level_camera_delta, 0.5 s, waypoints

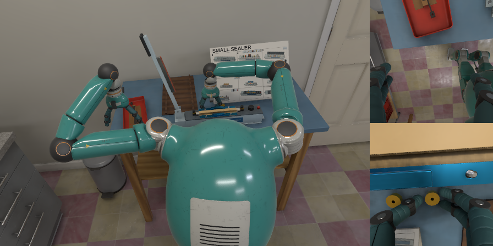R 74 805 1008, -1 100 -1, -100 -1 -4, 27, tips 0 -23 145, 12 21 147, -12 21 147. L -309 652 770, 0 100 0, 99 0 -11, 126, tips 0 75 145, 12 -74 147, -12 -74 147. Base. Camera 826, -5 66 75, 100 8 0

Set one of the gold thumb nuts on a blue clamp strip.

R500501500500500500489t500505500i500495500m500495500 L500500500 B500500500
